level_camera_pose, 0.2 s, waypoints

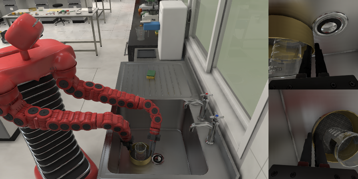R -60 1056 838, 11 98 15, 96 -7 -28, 6. L 77 1067 795, -20 75 -64, 96 0 -29, 7. Camera 1732, -2 57 82, 100 3 0
R485764460511598515596493472006 L519767449480575436596500471007

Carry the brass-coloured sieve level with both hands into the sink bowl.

R485765461512598515596493472001 L519768450481575436596500471000
